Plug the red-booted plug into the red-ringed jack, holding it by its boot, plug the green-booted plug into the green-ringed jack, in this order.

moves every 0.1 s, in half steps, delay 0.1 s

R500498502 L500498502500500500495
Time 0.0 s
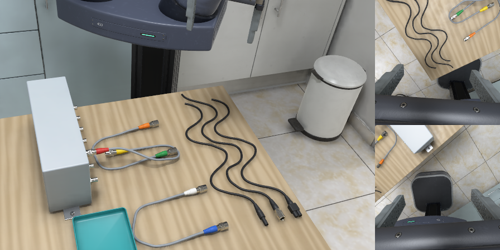C542 R436602467500600500403500525110e414532542 L526613445500600500403500525110e553533515

L492504497498504500500
L479514488496512502483
L460526478496522502500
L443536468494530503485
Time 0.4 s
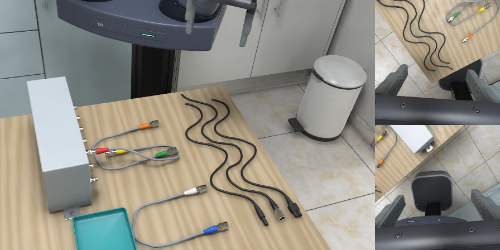C542 R436602467500600500403500525110e414532542 L524616443499600498405500531093e553534514

L434544461492534503500
L432546461489536505488
L430544460489536507500
L432544461491536507489
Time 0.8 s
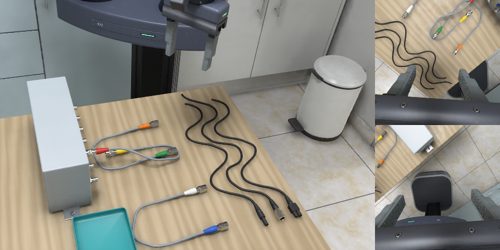C542 R436602467500600500403500525110e414532542 L510625434496600493415500553070e548537503

L432546461491538507500
L432544461491536507489
L430546460491536507500
L430546460493536507488
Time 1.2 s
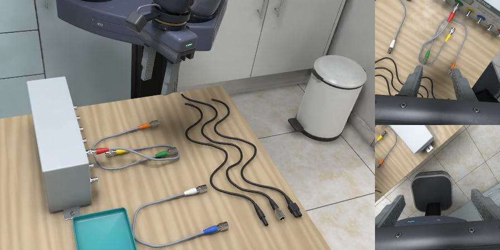C542 R436602467500600500403500525110e414532542 L495635425488599490433500574048e542543492

L432544463493536509500
L432546461493536509492
L434554463495534510500
L435566467495530508500
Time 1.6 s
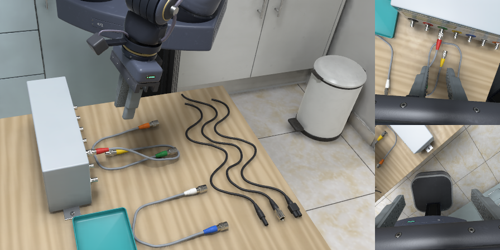C542 R436602467500600500403500525110e414532542 L480645416480597490455500589028e537552479

L450568477497522506500
L471558489
L490536497
hold
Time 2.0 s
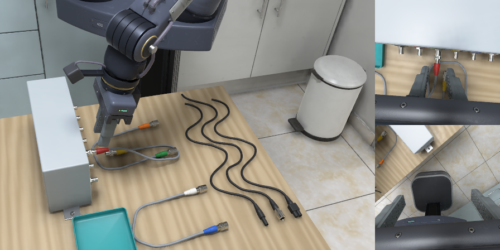C542 R436602467500600500403500525110e414532542 L471659412476597492467499594028e531564470

L500500502
hold
R500500502
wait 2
L502496502
hold
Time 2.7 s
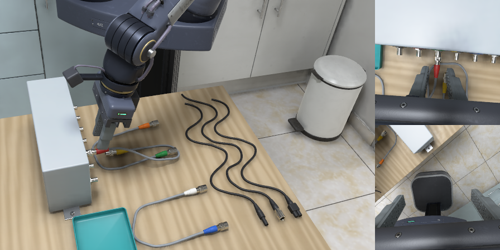C542 R436602467500600500403500525110e414532542 L471660412476597492467500594028e530565469

hold
L500500502
L500512502
L500524502
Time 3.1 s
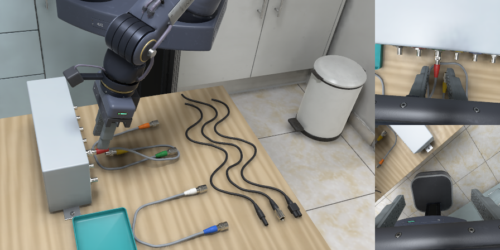C542 R436602467500600500403500525110e414532542 L471660412476597492466500594028e531565469

L500528502
L500526500
L500524502
L500520502
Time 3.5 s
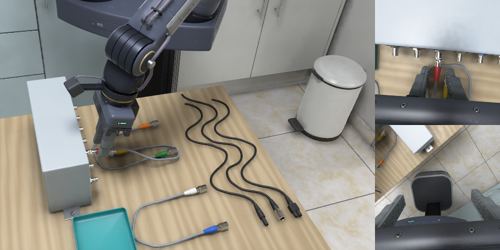C542 R436602467500600500403500525110e414532542 L471666412476597492466500594028e530567467

L500512502
hold
hold
L502496502498500500472
hold
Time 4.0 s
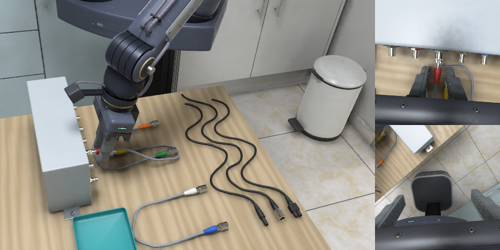C542 R436602467500600500403500525110e414532542 L471668412476597492466500594028e529569466

L500498502
hold
hold
hold
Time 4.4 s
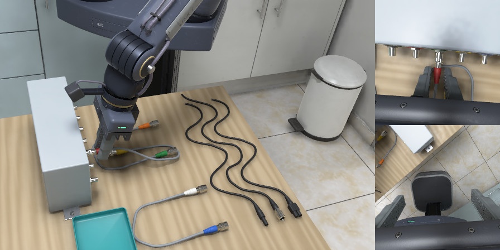C542 R436602467500600500403500525110e414532542 L471668412476597491466500594011e529569467

hold
hold
L506498505
L511498507
L519498508
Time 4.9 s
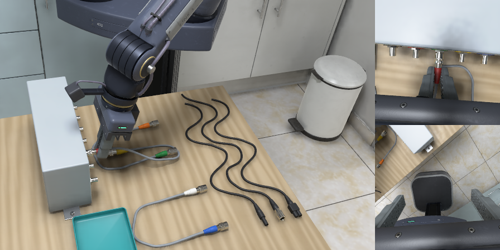C542 R435603467500600500403500525110e414532542 L471668412475596491466501594010e529568467

L525498511
L532498505
L531498493
L525500472
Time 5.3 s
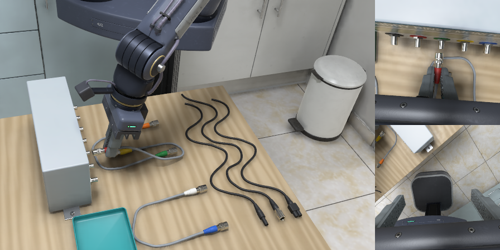C542 R436602467500600500403500525110e414532542 L477668412476597491466501594010e533567467

L518500460
L506498464
L494498481500500500500
L493498493
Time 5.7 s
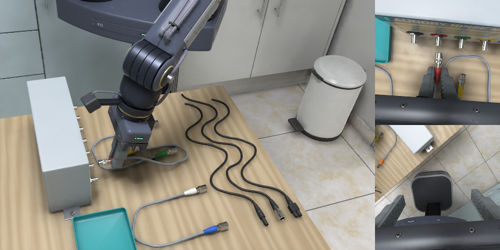C542 R436602467500600500403500525110e414532542 L479668405476597491467500594010e534571465

L496498500
hold
hold
L496498500
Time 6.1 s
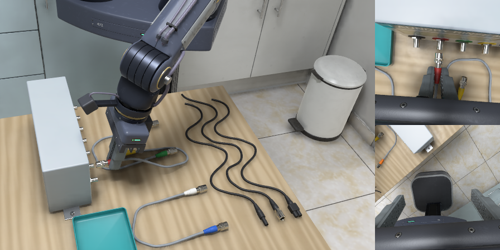C542 R436602467500600500403500525110e414532542 L478668405476597491467500594010e533572465

L492498499
L492498499
L494498499
L494498499
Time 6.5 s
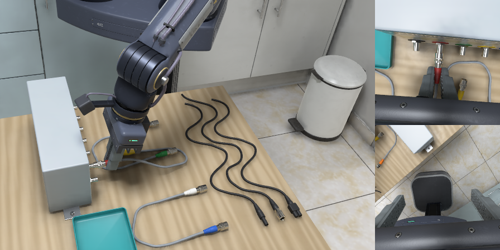C542 R436602467500600500403500525110e414532542 L476668404476597491467500594010e531573464

hold
L496498500
hold
hold
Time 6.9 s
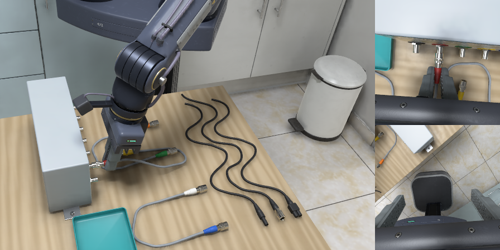C542 R436602467500600500403500525110e414532542 L476668404476597492467500594010e531573464

hold
hold
hold
L492498499
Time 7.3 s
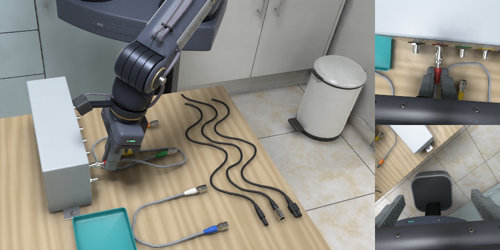C542 R436602467500600500403500525110e414532542 L476668404476597492467500594010e531573464

L484498496
L478496496
L474496495
L476496495
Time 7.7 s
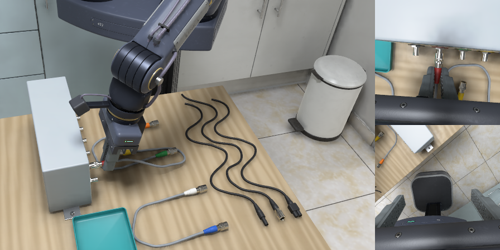C542 R436602467500600500403500525110e414532542 L475668404477597492466500594010e530574464

R498500502
hold
hold
hold
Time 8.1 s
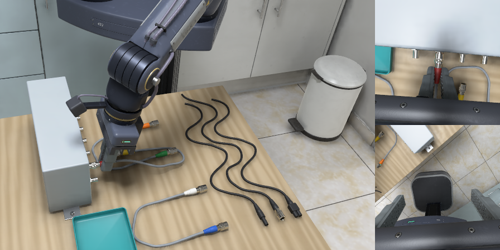C542 R436602467500600500403500525110e414532542 L474668403477597492466500594010e528574464

L482496498
hold
hold
L488496499
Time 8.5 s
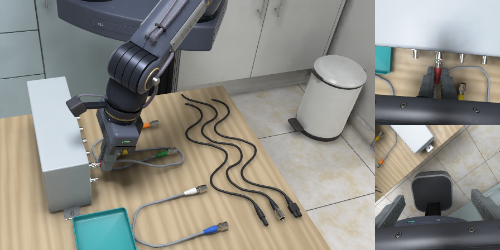C542 R436602467500600500403500525110e414532542 L474668403478597492466500594010e528574464

L492496501
L498498502
R498498504 L502498502
hold
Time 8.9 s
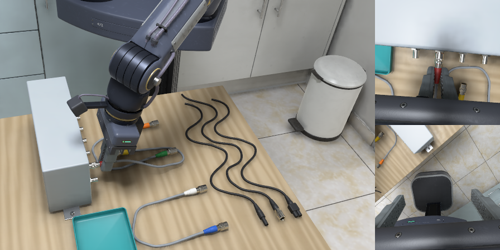C542 R436603467500600500403500525110e414532542 L474668403476597492466500594010e529574464

hold
hold
hold
hold
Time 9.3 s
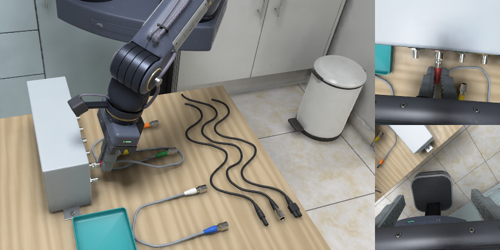C542 R435602467500600500403500525110e414532542 L474668403476597491467500594010e530574464

L504496504
L506496505
hold
hold
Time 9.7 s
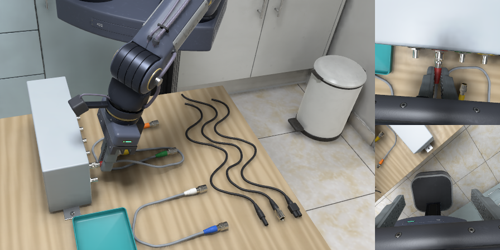C542 R435602467500600500403500525110e414532542 L474668403476597491466500594010e530573464

L506496503500502500511
hold
hold
hold
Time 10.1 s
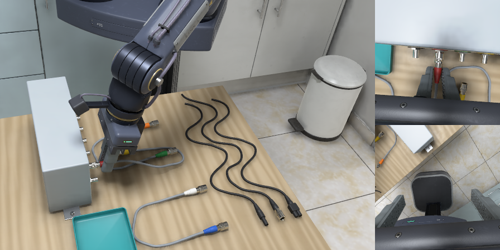C542 R436602467500600500403500525110e414532542 L475668403475597491467500594020e530574464

L500498504
L500484502
L500462502500498500500
R502498502 L508452505500478500500
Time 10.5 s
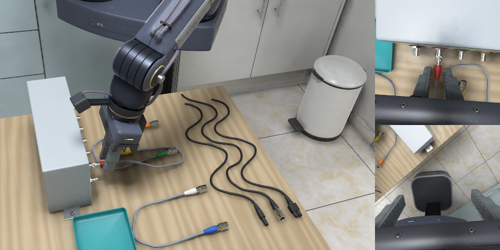C542 R436602467500600500403500525110e414532542 L475665403475597491467500594021e531573464

L515456510500454500500
L519472510500436500500
L523488510500424500500
L527496513500416500500
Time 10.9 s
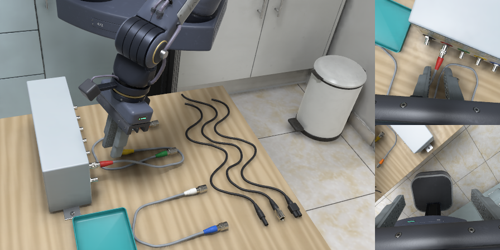C542 R436602467500600500403500525110e414532542 L478658405480597483436500577021e530564470

L529498515500414500500
L529498515498418500500
L529498515498416500500
L528498517500414500500
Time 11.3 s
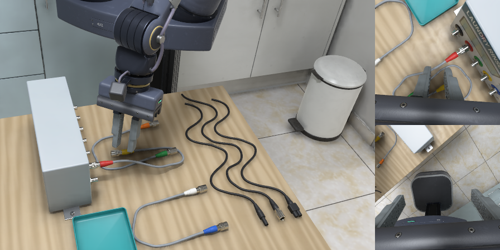C542 R436602467500600500403500525110e414532542 L484658408493596474403500525021e521556477

L528498517500416500500
L530498517500414500500
L530498519500416500500
L528500519500416500500
